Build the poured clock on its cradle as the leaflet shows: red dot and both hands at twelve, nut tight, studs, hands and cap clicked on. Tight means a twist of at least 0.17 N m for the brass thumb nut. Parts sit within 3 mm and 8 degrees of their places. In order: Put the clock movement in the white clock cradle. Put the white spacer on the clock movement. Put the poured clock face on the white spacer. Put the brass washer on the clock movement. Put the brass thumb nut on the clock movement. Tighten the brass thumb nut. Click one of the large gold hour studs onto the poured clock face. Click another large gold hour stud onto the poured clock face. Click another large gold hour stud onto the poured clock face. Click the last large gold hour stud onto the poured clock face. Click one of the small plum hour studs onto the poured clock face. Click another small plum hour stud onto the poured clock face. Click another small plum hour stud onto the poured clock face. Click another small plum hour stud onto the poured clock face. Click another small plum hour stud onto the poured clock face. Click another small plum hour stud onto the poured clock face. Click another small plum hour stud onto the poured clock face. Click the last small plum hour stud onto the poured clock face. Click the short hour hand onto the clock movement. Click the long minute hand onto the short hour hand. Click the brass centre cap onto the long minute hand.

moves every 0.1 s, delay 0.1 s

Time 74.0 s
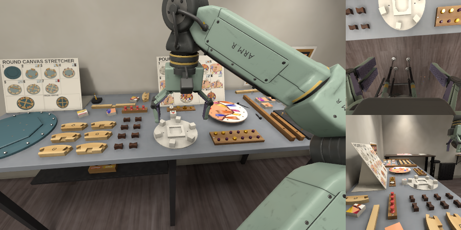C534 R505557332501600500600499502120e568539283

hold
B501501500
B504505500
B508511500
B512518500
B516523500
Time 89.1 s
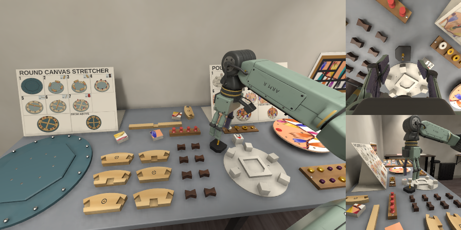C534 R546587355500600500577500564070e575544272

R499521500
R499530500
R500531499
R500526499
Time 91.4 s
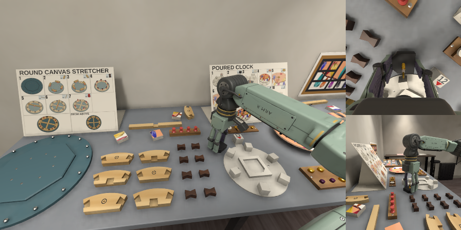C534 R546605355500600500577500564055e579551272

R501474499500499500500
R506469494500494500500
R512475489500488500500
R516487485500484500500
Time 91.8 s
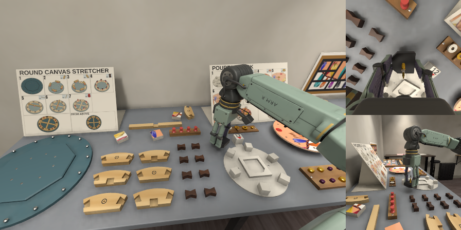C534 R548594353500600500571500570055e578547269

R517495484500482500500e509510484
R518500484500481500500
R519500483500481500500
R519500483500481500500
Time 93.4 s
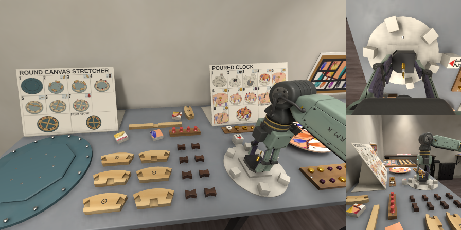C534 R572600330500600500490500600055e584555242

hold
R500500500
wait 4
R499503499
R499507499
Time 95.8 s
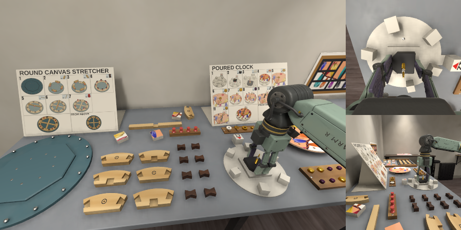C534 R572602330500600500490500600055e585556242

hold
hold
R500502500500500500511
hold
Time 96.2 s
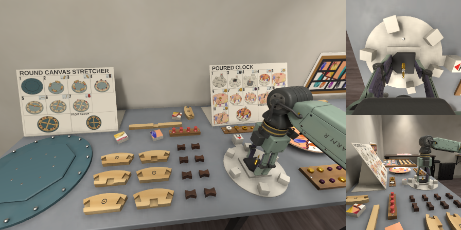C534 R572603330500600500490500600055e585557242

hold
hold
hold
hold
R500488500
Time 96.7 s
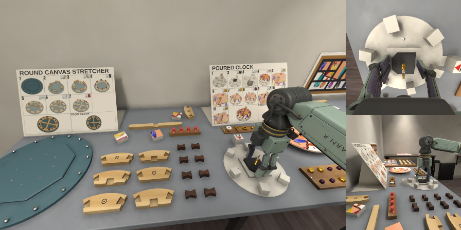C534 R572604330500600500490500600066e585557241

R500474500
R500460501
R500457506500499500466
R498468523
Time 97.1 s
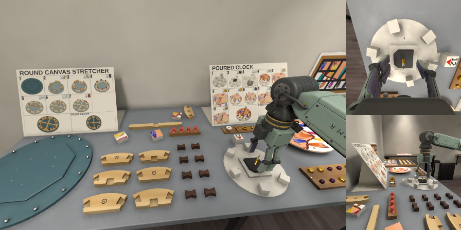C534 R572595330500600500491500600066e583552242

R495486541
R494499551
R494502553
R494502553500501499500
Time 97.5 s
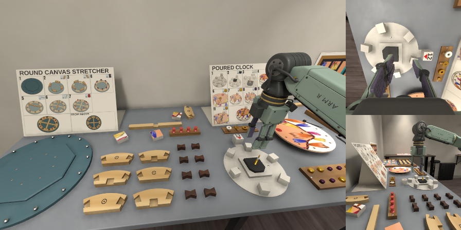C534 R570586344499600500490500599042e581547257

R494502554
R495503554
R495504553
R495510548
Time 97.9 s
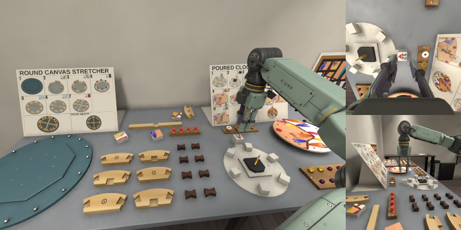C534 R568586369500600499490501600032e572548284

R495516542
R497522526
R499522510
R501516501
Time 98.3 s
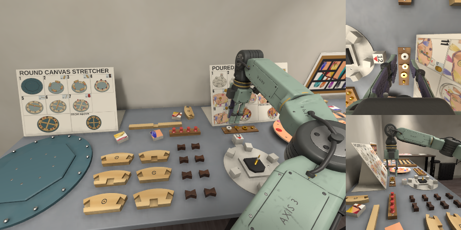C534 R566593383500600499490501600032e567552295

R501508500501500500500
R500502500
hold
hold
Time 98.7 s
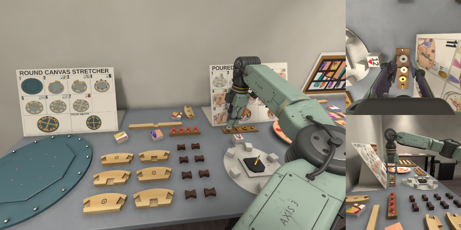C534 R566596383500600500490500600032e568553294

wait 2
R501509500
R501517501
R501520501
R500516500
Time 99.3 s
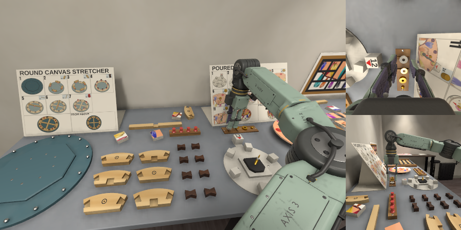C534 R567600383500600500490500600032e569555294

R500509499
hold
hold
R500500500500500500483
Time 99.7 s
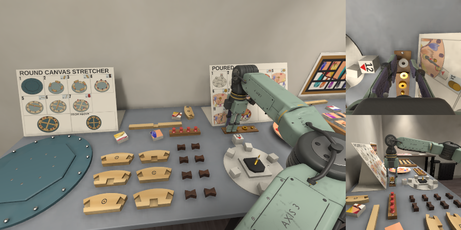C534 R567603383500600500490500600032e570556294

hold
hold
hold
hold
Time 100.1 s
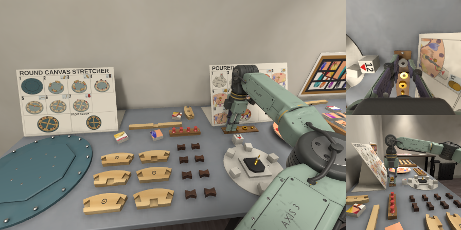C534 R567603383500600500490500600022e570556293

hold
hold
R500500500500500500492
hold
hold
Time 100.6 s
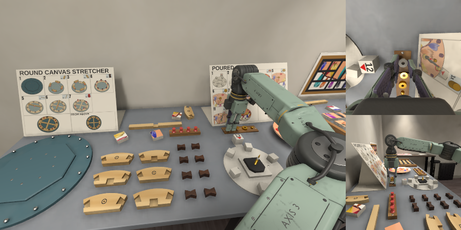C534 R567603383500600500490500600021e570556293

hold
hold
R500486500
R500471500
R500456497
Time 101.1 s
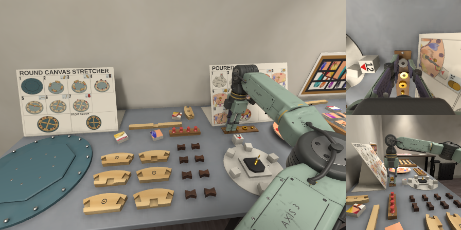C534 R567602383500600500490500600021e570555294

R501453491
R503465473e507485479
R505482455
R507496445
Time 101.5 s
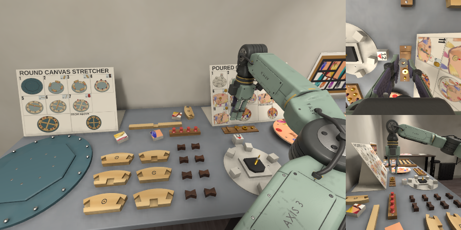C534 R567585378500600500490500600021e568547290

R507500443
R506501442
R506501442
R506500443
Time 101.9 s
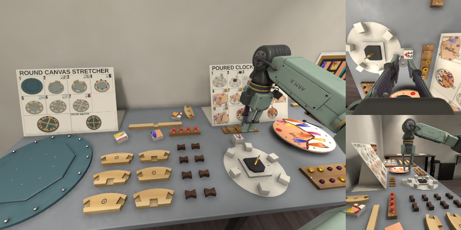C534 R570583352501600501490499600021e579546261

R506501446
R504506458
R503511473
R501510487
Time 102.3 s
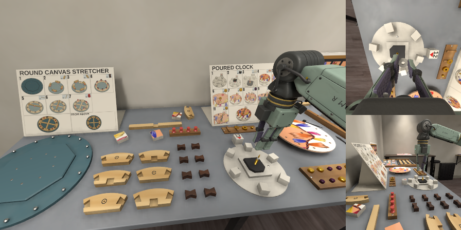C534 R572585332500600501490499600021e581547244

R500505495
hold
hold
hold
